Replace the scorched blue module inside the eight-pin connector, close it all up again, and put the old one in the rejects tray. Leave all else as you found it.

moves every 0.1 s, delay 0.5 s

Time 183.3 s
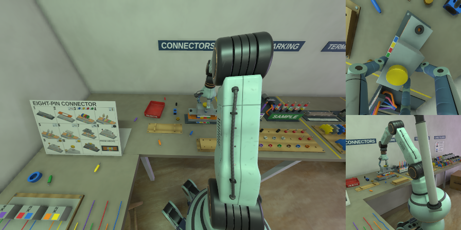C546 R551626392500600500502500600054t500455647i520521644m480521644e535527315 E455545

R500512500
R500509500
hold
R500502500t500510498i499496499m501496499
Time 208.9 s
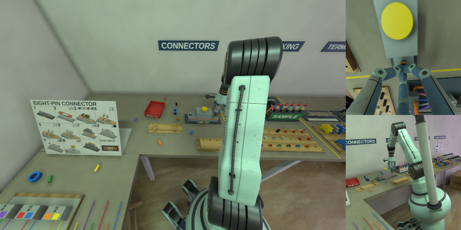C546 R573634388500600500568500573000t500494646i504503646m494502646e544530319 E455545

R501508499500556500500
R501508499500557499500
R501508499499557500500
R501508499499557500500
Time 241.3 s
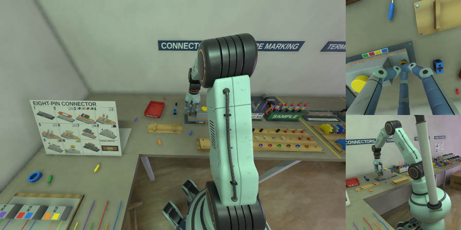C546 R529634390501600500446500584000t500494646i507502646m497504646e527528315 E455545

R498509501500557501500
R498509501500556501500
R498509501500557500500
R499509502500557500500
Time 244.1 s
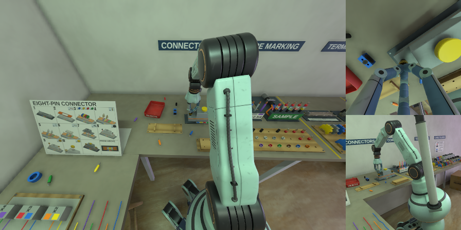C546 R529633389500600500549500413000t500494646i507502646m497504646e527527314 E455545

R500500500499444501500t500512493i484492490m515490489
R500500500499444501500t500505497i492496496m507495496
R500500501500445500500t500502499i496498498m503497498
R500500500500445500500
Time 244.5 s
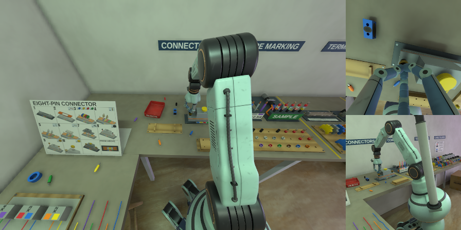C546 R529633389500600500599500488000t500494646i507502646m497504646e527527314 E455545

R500500500500444500500t500503498i496498497
R500500500500444500500
R500500500500445500500
R500500500499445500500
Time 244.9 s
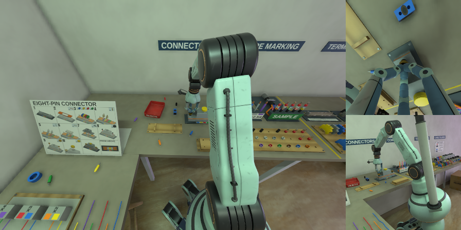C546 R529633389500600500582500557000t500494646i507502647m496504647e527527314 E455545

R500500500499444500500
R500501500500444501500
R500500500500445501500
R500500500500445500500
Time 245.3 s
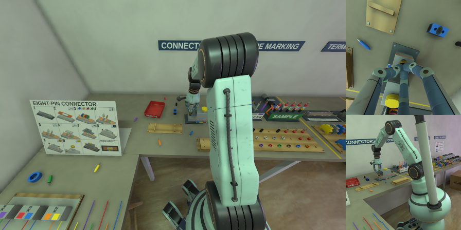C546 R529633389500600500502500600000t500492647i508503646m496504647e527527314 E455545

R500500500500444500500
R500500500500444500500
R500500500500444500500
R500500500500445500500
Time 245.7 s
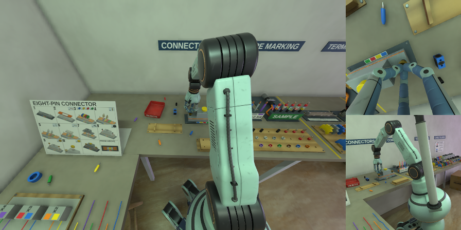C546 R529633389500600500435500576000t500492646i508503646m496504647e527527314 E455545

R500500500500444500500
R500500500500444500500
R500500500500445500500
R500501500500449500500
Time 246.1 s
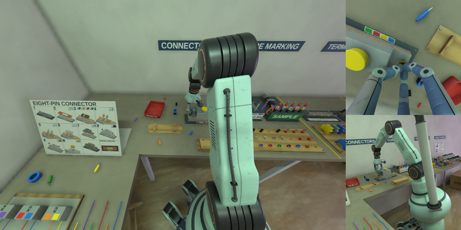C546 R529633389500600500400500493000t500492646i508503646m496504647e527527314 E455545

R500507500500467500500
R500512500500492500500
R500510500500521500500
R500510500499544500500t500511495i486493492m513492492
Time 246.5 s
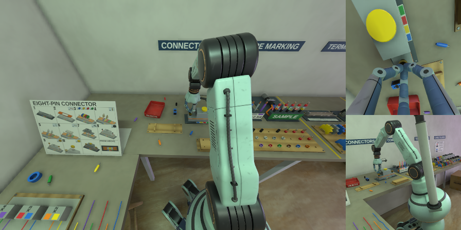C546 R529633389500600500438500421000t500492646i508503646m496504647e527527314 E455545

R500510500499555500500t500518489i477488484m521486483
R500510499499557500500t500522487i473486480m525484479
R500510498499557500500
R500509498499556500500
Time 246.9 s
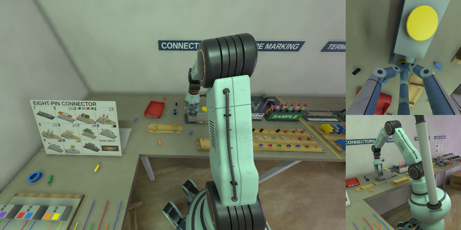C546 R529634390500600501468501405000t500492646i509502646m496504646e527528315 E455545

R500509498499557500500
R499509498499558500500i473487480m524483479
R499509498499557500500t500521487
R499509498499557501500
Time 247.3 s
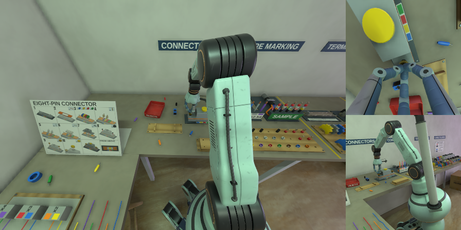C546 R529634390500600501410500456000t500494645i508501645m497504645e527528315 E455545

R498509498500557501500
R498509499500557500500
R498509499499558500500
R498509500499558501500
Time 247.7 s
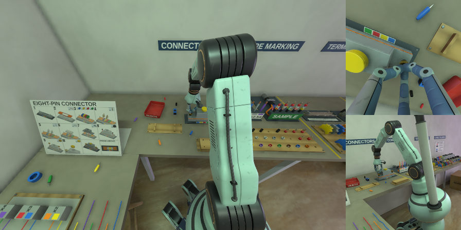C546 R529635390501600501407500537000t500494645i508501645m497504645e527528315 E455545

R498509500500557501500
R498509500500557500500
R498509501500557500500
R498509501500557500500
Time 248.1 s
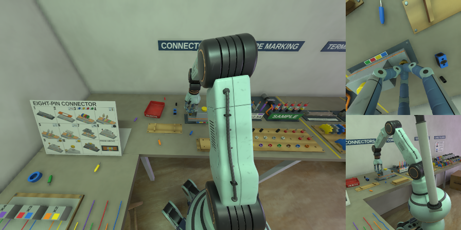C546 R529635390501600501455499589000t500494645i507502645m497504645e527528315 E455545

R498509501500557500500
R498509501500557500500
R499509502500557500500
R499509502500556500500
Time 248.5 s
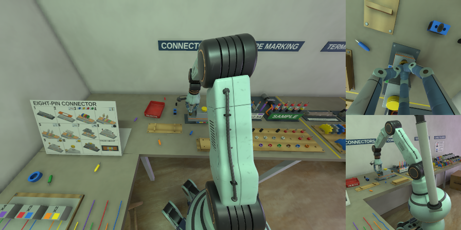C546 R529635389500600500536500593000t500495645i507502645m497505645e527528315 E455545

R499509502500556500500
R500509501500557500500
R500509501500558499500
R500509501500557499500
